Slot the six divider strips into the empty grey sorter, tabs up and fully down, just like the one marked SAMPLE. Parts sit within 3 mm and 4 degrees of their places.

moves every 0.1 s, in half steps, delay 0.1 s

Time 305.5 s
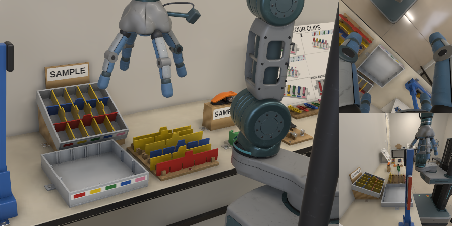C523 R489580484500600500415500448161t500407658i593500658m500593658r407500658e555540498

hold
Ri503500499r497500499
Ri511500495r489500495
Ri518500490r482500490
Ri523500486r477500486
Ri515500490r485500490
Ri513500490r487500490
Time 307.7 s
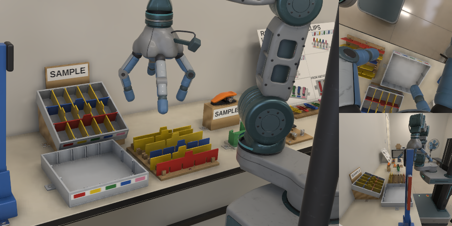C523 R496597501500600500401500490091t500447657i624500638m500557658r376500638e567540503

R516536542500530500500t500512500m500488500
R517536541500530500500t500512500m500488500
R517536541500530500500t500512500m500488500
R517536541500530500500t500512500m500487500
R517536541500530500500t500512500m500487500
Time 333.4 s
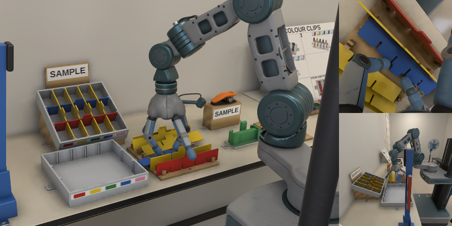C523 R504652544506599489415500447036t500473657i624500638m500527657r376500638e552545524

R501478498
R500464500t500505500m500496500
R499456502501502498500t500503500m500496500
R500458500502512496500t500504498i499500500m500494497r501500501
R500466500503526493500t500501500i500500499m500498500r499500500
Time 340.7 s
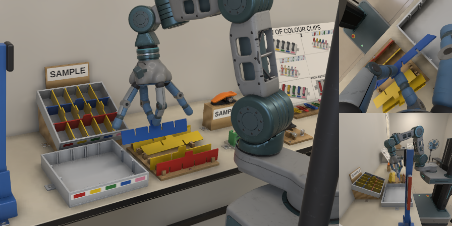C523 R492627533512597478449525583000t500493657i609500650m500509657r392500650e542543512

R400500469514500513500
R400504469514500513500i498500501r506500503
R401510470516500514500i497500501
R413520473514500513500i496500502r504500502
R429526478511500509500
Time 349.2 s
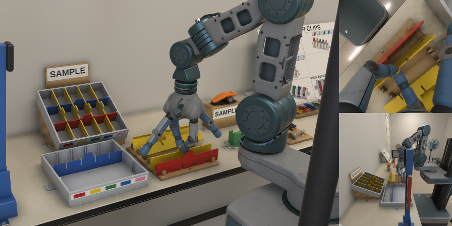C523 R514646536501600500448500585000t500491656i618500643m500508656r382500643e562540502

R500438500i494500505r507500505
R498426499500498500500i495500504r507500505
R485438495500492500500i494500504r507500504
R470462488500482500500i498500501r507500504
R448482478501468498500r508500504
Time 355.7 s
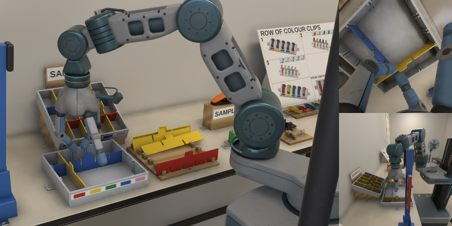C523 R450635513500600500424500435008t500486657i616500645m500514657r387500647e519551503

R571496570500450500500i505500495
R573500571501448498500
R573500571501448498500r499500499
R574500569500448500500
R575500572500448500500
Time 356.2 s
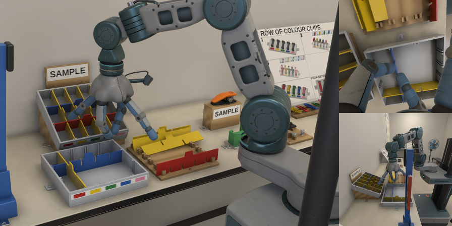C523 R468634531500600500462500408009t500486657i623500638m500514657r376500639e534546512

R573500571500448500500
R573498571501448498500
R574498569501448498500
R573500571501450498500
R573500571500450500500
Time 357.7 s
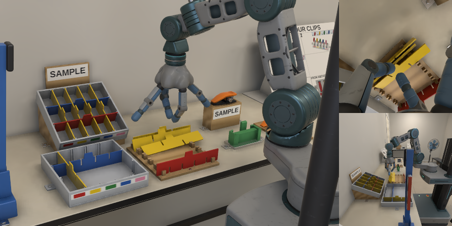C523 R507637568500600499553499415009t500486657i624500638m500514657r376500638e559544528

R499528497
R497530497
R496524498502500501500
R497514497
R494504495
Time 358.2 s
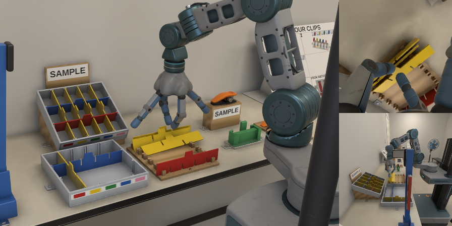C523 R506643568500600500553500415009t500486657i624500638m500514657r376500638e557545529

R488498492
R484498491
R483500490
R483500490
R481500489
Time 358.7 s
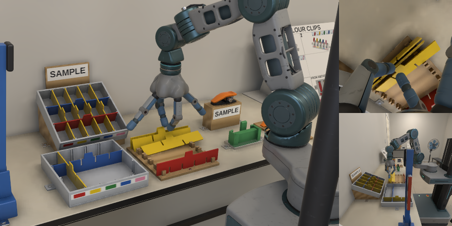C523 R503643566500600500553500415009t500486657i624500638m500514657r376500638e556545528

R483500488
R490500493
R496500498
R497500505
R496500509
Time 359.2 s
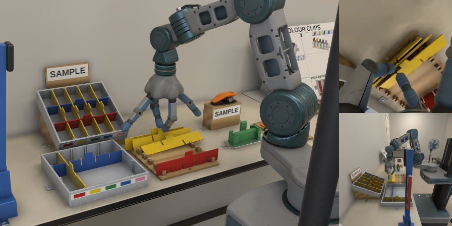C523 R500643564500600500553500415009t500486657i624500638m500514657r376500638e553545528

R492500512
R490500508
R487502500
R482506492
R481510489
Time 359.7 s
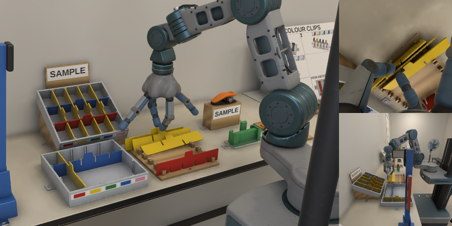C523 R498644565500600500553500415009t500486657i624500638m500514657r376500638e551546529

R481512489
hold
R497502497
hold
hold
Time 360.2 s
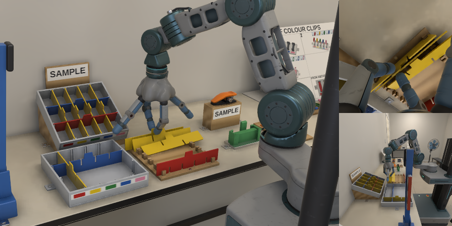C523 R494646563500600500553500415009t500486657i624500638m500514657r376500638e548547529

Rt500505500m500495500
hold
Rt500505500m500495500
Rt500505500m500495500
Rt500503499m500496498
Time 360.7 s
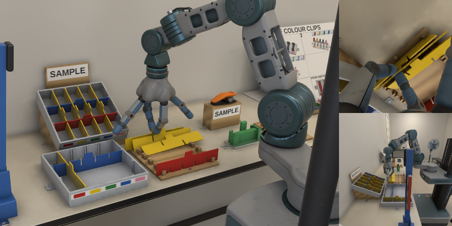C523 R494646563500600500553500415001t500491658i624500638m500510658r376500638e548547529

Rt500506496i498500502m500489494r502500502
Rt500510493i495500504m500483489r506500505
Rt500511492i493500506m500482488r507500506
R500498500t500512493i493500505m500482489r507500506
R500490500i493500505r507500505
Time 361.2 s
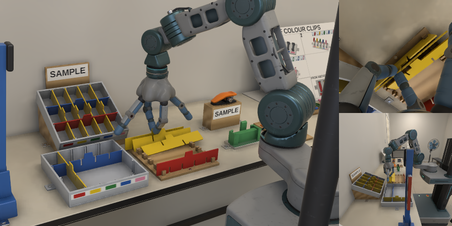C523 R494646563500600500553500415000t500492656i619500642m500508657r382500643e548547529

R499482502i493500505r507500505
R499478502i493500504r507500505
R499480502i494500504r507500505
R498486504i494500504r507500505
R496492505
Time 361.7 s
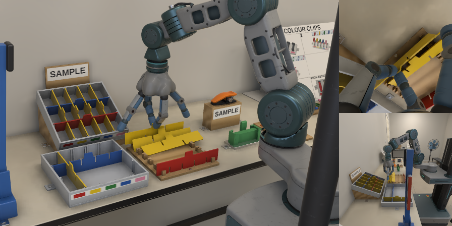C523 R494641563500600500553500415000t500492657i609500649m500508657r392500651e550546528

R495496506t500511494i496500503r501500500
R494496508i495500503r497500498
R496494509i495500503r497500498
R497494507i494500503r502500501
R495494506i495500503r502500501
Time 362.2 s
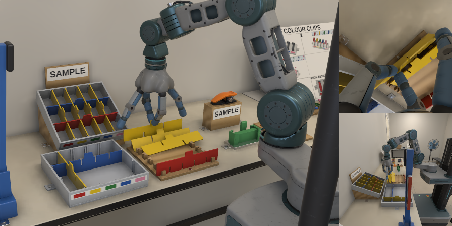C523 R493640565500600500553500415000t500492657i602500653m500508657r392500651e549547529

R494494508
R496494509i497500502r502500501
R497488507
R497478505r503500502
R498470499500502500500
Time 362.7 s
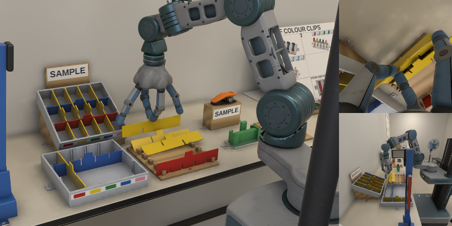C523 R492637567500600500553500415000t500492657i597500656m500508657r396500653e548547529

R491466487500512500500
R479466473500522500500r500500499
R466468454500536500500
R456472438499550502500
R446482425499560502500r504500502
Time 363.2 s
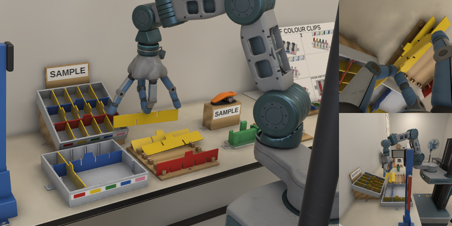C523 R486629560499600500534501406000t500492657i597500656m500508657r398500653e547546525

R443494419499566502500
R439500417499570502500
R440500415499570502500
R440500415499568502500
R440500415501568503500
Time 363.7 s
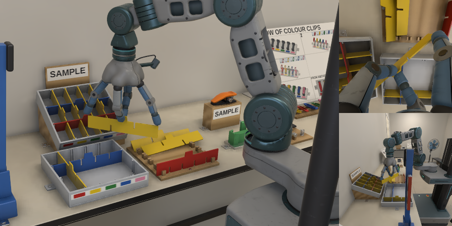C523 R471627539498600501473500404000t500492657i597500656m500508657r402500656e539545515

R440500415501568503500
R442502416501568503500
R448514426501560503500
R457524441501550503500
R469526457499536502500
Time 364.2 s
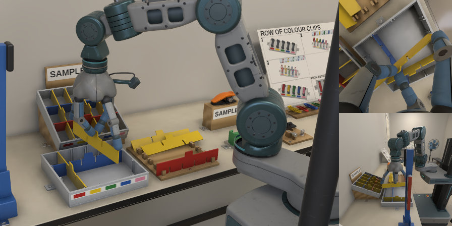C523 R456629517497600504424501435000t500492657i597500656m500508657r402500656e528546504

R480520471499524502500
R491512487
R497504497500502500500
R500500500500500500500
hold
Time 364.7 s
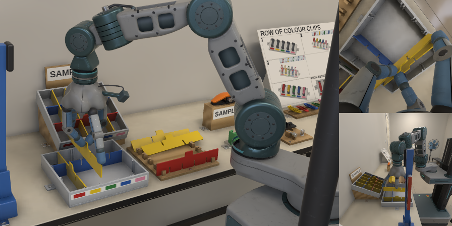C523 R452633512498600504415500447000t500492657i597500656m500508657r402500656e522548500

hold
R500508500501500498500
R499518502503500497500
R500522500
R503520499
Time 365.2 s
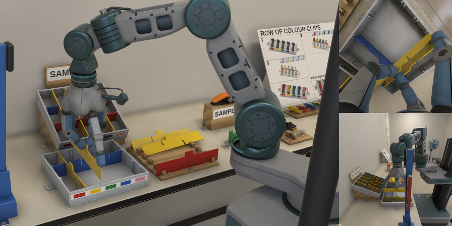C523 R452635512499600506415502447000t500492657i597500656m500508657r402500656e521549500

R503512499
R503508499
R501506498498500499500
R500508500496500498500
R498510504495500497500
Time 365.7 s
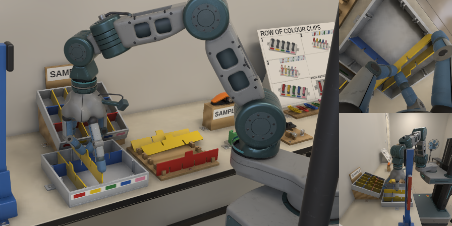C523 R452638512499600505415502447000t500492657i597500656m500508657r402500656e520549500

R498510504493500497500
R498506504
hold
R500500500500500500500
hold
R500502500
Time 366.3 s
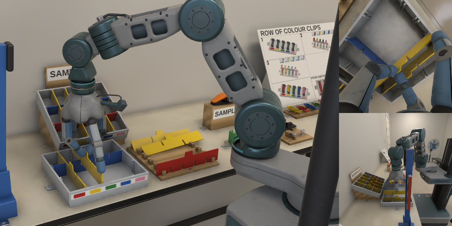C523 R452640513501600501415502447000t500492657i597500656m500508657r402500656e519551502

R500510500
R500520500498500499500
R500524500
R501524503
R500518500
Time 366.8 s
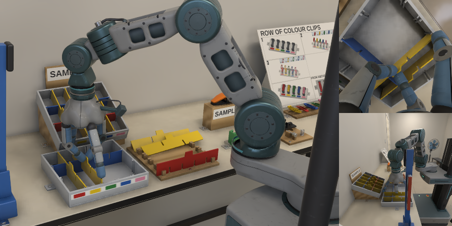C523 R452644513502600501415502448000t500492657i597500656m500508657r402500656e517552502

R500514500
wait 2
Rt500508496m500486492r501500500
Rt500503499m500495498
Rt500499500m500501500r499500500
Rt500497500m500503500r499500500
Rt500496499m500504499
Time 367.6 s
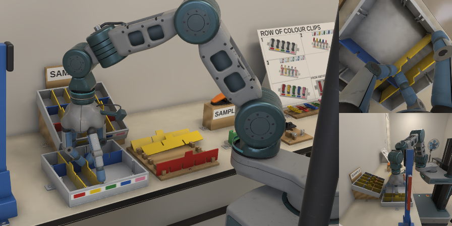C523 R452647513501600501415502447000t500491657i597500656m500509657r402500656e516552503

hold
Rt500498500i505500498m500502500r496500498
Ri515500491r486500492
R500496500t500499501i519500488m500501501r485500491
R500474500i518500488r486500491
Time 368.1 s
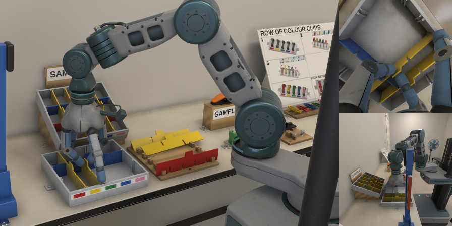C523 R452647513502600501415502447007t500487657i602500654m500513657r397500654e516552503

R501450503500502500500i513500491r488500491
R509448513503508497500i508500494r488500491
R518462524503518495500i505500496r491500492
R530478540504530491500i503500497
R540490558504542486500r496500496
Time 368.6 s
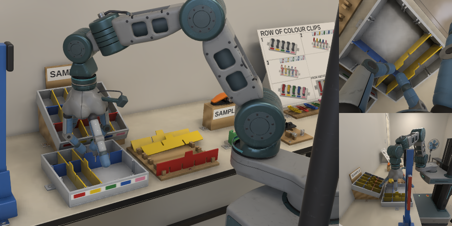C523 R454637515503600502412504453009t500486657i622500640m500514658r380500642e519550503

R548496568503550484500
R553500577504554482500i501500499
R556500579502556481500
R556500579499558482500
R556500579498558481500
